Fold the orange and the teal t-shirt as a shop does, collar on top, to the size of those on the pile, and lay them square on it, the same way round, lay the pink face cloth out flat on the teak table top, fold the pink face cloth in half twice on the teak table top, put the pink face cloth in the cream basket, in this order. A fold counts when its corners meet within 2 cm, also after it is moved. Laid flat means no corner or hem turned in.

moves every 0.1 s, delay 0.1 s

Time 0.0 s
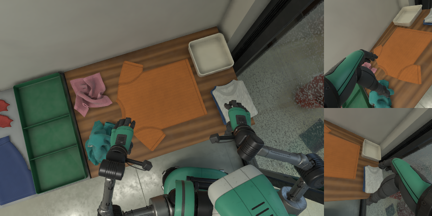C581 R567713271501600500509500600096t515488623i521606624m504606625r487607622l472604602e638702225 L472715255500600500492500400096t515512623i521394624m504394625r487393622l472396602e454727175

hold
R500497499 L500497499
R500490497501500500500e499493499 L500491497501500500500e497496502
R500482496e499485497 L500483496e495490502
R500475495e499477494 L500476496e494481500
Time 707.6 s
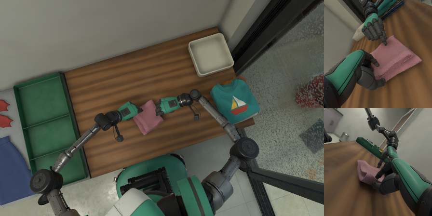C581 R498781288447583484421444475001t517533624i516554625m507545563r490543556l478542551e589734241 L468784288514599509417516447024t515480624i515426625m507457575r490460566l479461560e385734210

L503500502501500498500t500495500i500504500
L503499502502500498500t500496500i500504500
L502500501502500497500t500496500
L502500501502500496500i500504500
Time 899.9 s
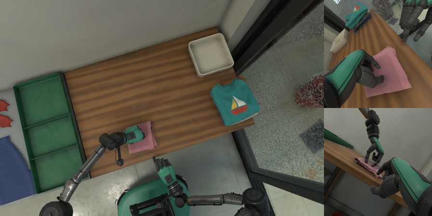C581 R495787227459566562470426560023t515521624i515573625m506544574r490541566l479539560e599737188 L472783257501600500405501468011t515471624i515434626m506457574r490460566l479461559e402723182

L501501498t500501500
L501500496
L502500493
L502500492
L503500491
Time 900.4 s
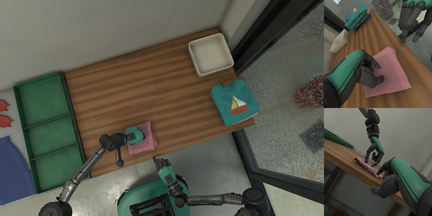C581 R495787227459566562470426560023t515521624i515573625m506544574r490541566l479539560e599737188 L472783255501600501405501468011t515472624i515434626m506457574r490460566l479461559e401723182

L503500490
L504500489i500501499
L504500489t501500500i499501499
L503500489
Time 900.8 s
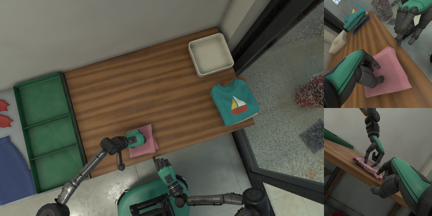C581 R495787227459566562470426560023t515521624i515573625m506544574r490541566l479539560e599737188 L474783252501600501405501468011t515472624i515435625m506457574r490460566l479461559e399723181

L503500489
L504500489t501499500i500499500
L504500490t501495499i501503499m500500499r500500499l500500499
L503500491t501491498i501507498m500500497r500500497l500500497
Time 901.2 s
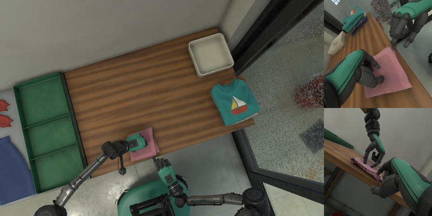C581 R495787227459566562470426560023t515521624i515573625m506544574r490541566l479539560e599737188 L475783247501600501405501468011t515472624i515435625m506457574r490460566l479461559e397723179

L503500491
L502500493m500500497r500500497l501500497
L502500494i500502500m500500497r500500497l501499498
Lt500501500i500499501m500500497r500500497l501499498
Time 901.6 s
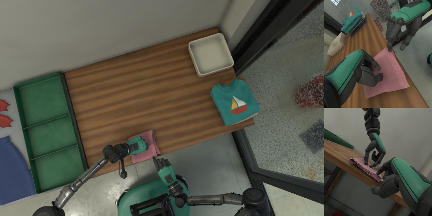C581 R495787227459566562470426560023t515521624i515573625m506544574r490541566l479539560e599737188 L476784244501600501405501468000t516464623i516441623m506457571r490460563l479461556e395722178

Lt500502501i500498501m500500497r500500497l500500498
Lr500499498l499499499
R500500500 Lt500502501i500498501r500499500
Li499498501m500500501r500499501l500500502
R500498500 Lt499503501i499497501m500500502r500500502
R500496499 Lt499508501i499493501
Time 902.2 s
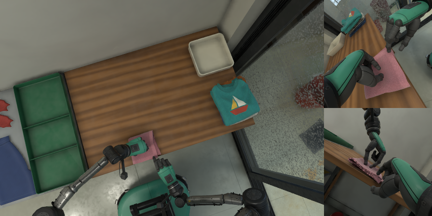C581 R495788227459566562470426560023t515521624i515573625m506544574r490541566l479539560e599737188 L477783243501600501405501468003t516466623i516439625m506457567r490459560l478459554e395722178

R501493499 Lt499514501i499488501m500500502r500500502l500500502
R501492498 Lt500514500i500488500m500500502
R501491498 Lt501513500i500489500m500500502r500500502l500500502
R500491498 Lt501510500i500492500m500500502r500500502l500500502
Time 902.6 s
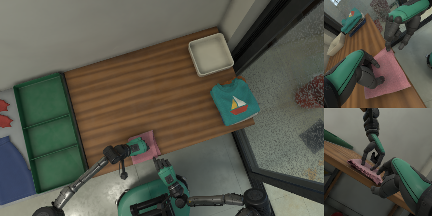C581 R495785227459566562470426560023t515521624i515573625m506544574r490541566l479539560e600736188 L477783243501600501405501468018t515476624i515429625m506457570r490459563l478460557e395722178

R500493499 L500498499t500508500m500500504e500495501
R500495500 L499496499i500496500r500500502
R499496500 L499490498i500498500l501501501
R498497499 L498484495t500496500i500503499r500501501
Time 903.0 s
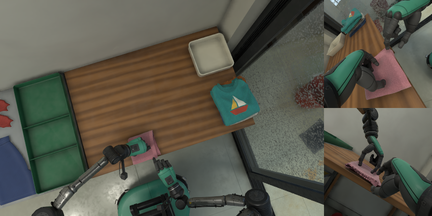C581 R495783226459566562470426560023t515521624i515573625m506544574r490541566l479539560e601735188 L477783243501600501405501468031t515485624i515422625m506457574r490459565l478460559e395721178

R498497499499500500500 L497481493501500500500t501489499i501509499m500500497r500500498l501500498
R498498500497499499500 L496487492502500499500t501488499i501510499r500500497
R498498501494499499500 L494494491503500497500t500501501i500499501m500500501r500500501l500500501
R498497502491498499500 L492498489504500494500t499505501m500500502l500500502
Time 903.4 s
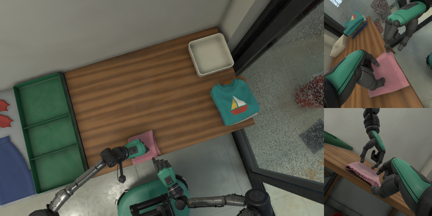C581 R494782226459568561470427561023t515521624i515573625m506544574r490541566l479539560e601734188 L475777241502600502405502468019t516477623i516429624m506457572r491459564l479460558e392718176

R497497503490498499500 L490500488505499494500
R496497505490497498500 L488501487505499494500l500500501
R496498506490498498500 L487501487505499494500
R497498507491498498500 L487502487505500494500
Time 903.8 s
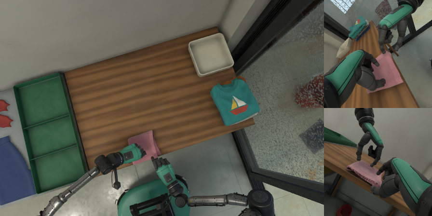C581 R493781227458576550467436569023t515521624i515573625m506544574r490541566l479539560e602731189 L472777237509599509406511468026t515482624i515424626m506457574r491460566l479460560e384720169

R497498506492498498500 L487502487504500495500
R497498506493498499500 L487503488504500496500e486502480
R497499505493499499500 L488503489503500496500
R498499505494499499500 L490503490503500497500
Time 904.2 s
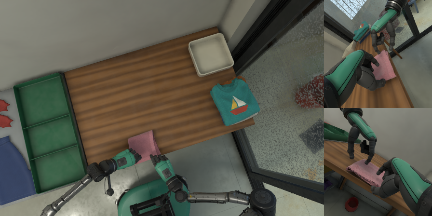C581 R492781229459582540463445575023t515521624i515573625m506544574r490541566l479539560e602728190 L467777232516598515407520469026t515482624i515424626m506457574r491460566l479461560e378723160

R498499503496499499500 L493502492
R499499502 L496501497501500499500
L499500499
hold
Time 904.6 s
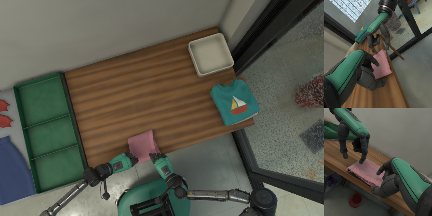C581 R491780230459585534461450577023t515521624i515573625m506544574r490541566l479539560e602727191 L464778229519596518408524469026t515482624i515424626m506457574r491460566l479461560e375724155

hold
R500501499 L500501500
Re498496501 Le502497500
R500501500e497493500 Le504493499
Re496490499 Le506489498
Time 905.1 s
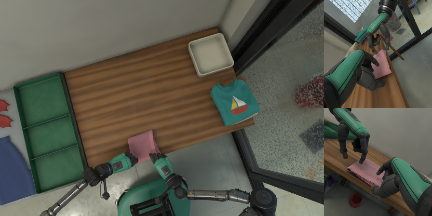C581 R491781230459585534461450577023t515521624i515573625m506544574r490541566l479539560e602727191 L464779229520596518408524469026t515482624i515424626m506457574r491460566l479461560e375724155

Re496490497 Le507490497
Re496489497 Le507489497
R500501499e496490497 Le506490498
R500500499e497492498 L500500500e505492498
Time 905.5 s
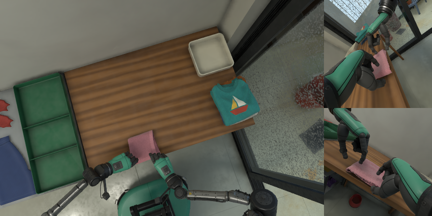C581 R491781230459584535462450577023t515521624i515573625m506544574r490541566l479539560e600723190 L464778229520596518408524470026t515482624i515424626m506457574r491460566l479461560e377719154

Re499494499 Le503495499
R500499500
hold
hold
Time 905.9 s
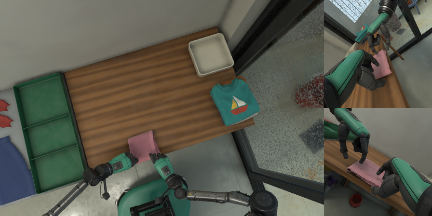C581 R491781230459584535462450577023t515521624i515573625m506544574r490541566l479539560e599720190 L464779229520596518408524469026t515482624i515424626m506457574r491460566l479461560e379717153

hold
hold
hold
R500501500
R500503501
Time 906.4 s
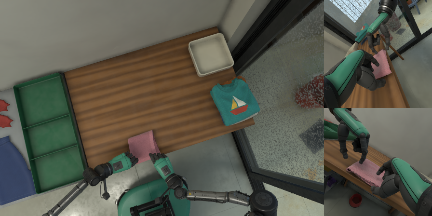C581 R491781230459585535462450577023t515521624i515573625m506544574r490541566l479539560e599720190 L464779229520596518408524469026t515482624i515424626m506457574r491460566l479461560e379717153

R500506502 L500499500500499500500
R500507502
R500507502
R499506502
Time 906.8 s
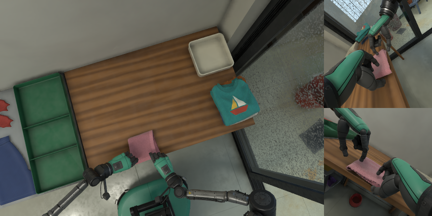C581 R491783231459585535462450578023t515521624i515573625m506544574r490541566l479539560e599721190 L464778229519596518408524469026t515482624i515424626m506457574r491460566l479461560e379717153

R499505502
R499504501
R500503501
hold
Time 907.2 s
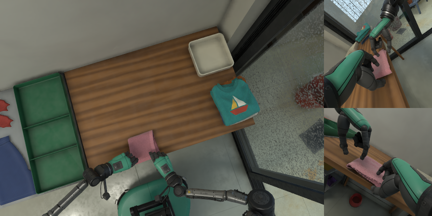C581 R491785232459584535462450577023t515521624i515573625m506544574r490541566l479539560e598723190 L464778229519596518408524469026t515482624i515424626m506457574r491460566l479461560e379717153

hold
hold
R500499499500503500500
R499499499500506500500
R498499498499509500500
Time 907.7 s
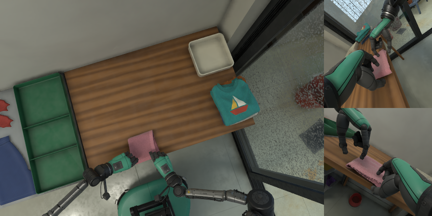C581 R491785232460584536463450578023t515521624i515573625m506544574r490541566l479539560e598723190 L464778229519596518408524469026t515482624i515424626m506457574r491460566l479461560e379717153

R497499498499511499500
R497499498499510499500
R497499499500508500500
R499500499500505500500
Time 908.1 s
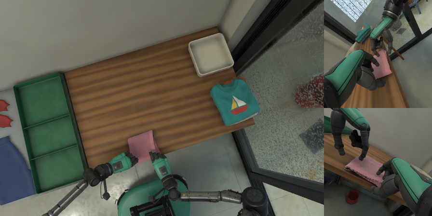C581 R490785231466585539474451583023t515521624i515573625m506544574r490541566l479539560e594728191 L464778229519596518408524469026t515482624i515424626m506457574r491460566l479461560e379717153

hold
R500499500
hold
hold
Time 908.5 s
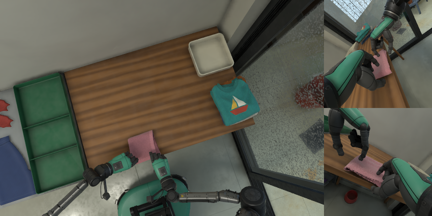C581 R490785231467585540477451584023t515521624i515573625m506544574r490541566l479539560e593729191 L464778229519596518408524469026t515482624i515424626m506457574r491460566l479461560e379717153

R500500500
Rt500503500i500497500
R500499501499500500500t500505500i500495500
R499498502498500500500
R499497503497500499500t500504500i500495500
R499497503495500498500t500503500i500495500
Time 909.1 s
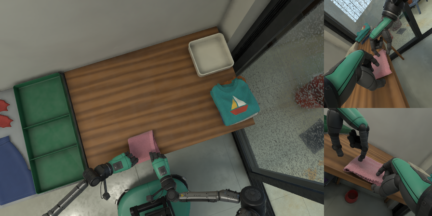C581 R490785232467586539477452585016t515525624i515569625m506544574r490541566l479539560e593729192 L464778229519596518408524469026t515482624i515424626m506457574r491460566l479461560e379717153

R499496504491500497500t500503500i500495500
R499495505487500496500t500504500i500495500
R499495505483500495500i500494500
R499495506481500495500t499504500i500494500
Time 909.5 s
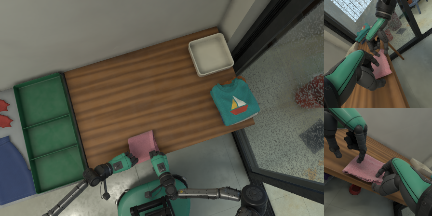C581 R489784233471592527475466590009t515529624i516563626m506544574r490541566l479539560e593727194 L464778229519596518408524469026t515482624i515424626m506457574r491460566l479461560e379717153

R498495506482500495500t500504500i501494500e495487514
R499496505485500496500t500504500i501494500
R499497503489500497500t500504500i501494500
R499498502492500498500t500504500i501493499
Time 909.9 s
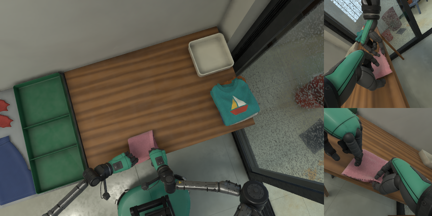C581 R489782235477597505473489596002t515533624i516556626m506544574r490541566l479539560e591722198 L464778229519596518408524469026t515482624i515424626m506457574r491460566l479461560e379717153

Rt500505500i501492498
R500500501497500499500t500506500i501493498
Rt500507499
Rt500505499i501495499
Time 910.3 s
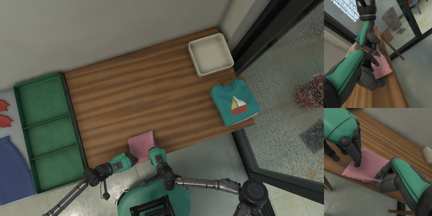C581 R489782235478598499473495596000t515535626i516553626m506544574r490541566l479539560e590721200 L464778229519596518408524469026t515482624i515424626m506457574r491460566l479461560e379717153

Rt500510497i501490497m500500498r500500498l500500498
Rt501511496i502489496m500500497r500500497
Rm500500497l501500497
Rm500500497r500500497
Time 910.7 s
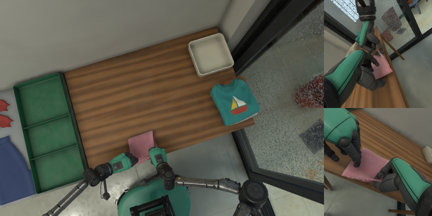C581 R489782235478598499473495596000t515535625i517553626m506544572r490541564l479539558e590721200 L464778229519596518408524469026t515482624i515424626m506457574r491460566l479461560e379717153

Rt500511497m500500497r500500497l501500497
Rm500500497
Rm500500497r499500497l500500498 L501500499
Rm500500497l500501498 L502502499
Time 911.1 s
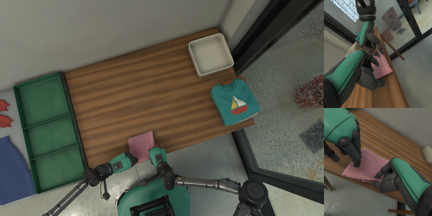C581 R489782235478598499473495596000t516536625i517553626m506544568r491540561l479539555e590721200 L464778229519596518408524469026t515482624i515424626m506457574r491460566l479461560e379717153

Rm500500497r500501498 L503505499499500499500
Rm500501498r500501498l500501498 L503507499499501498500
L503507500499501498500
Rr500501499l500501499 L503508500499500498500
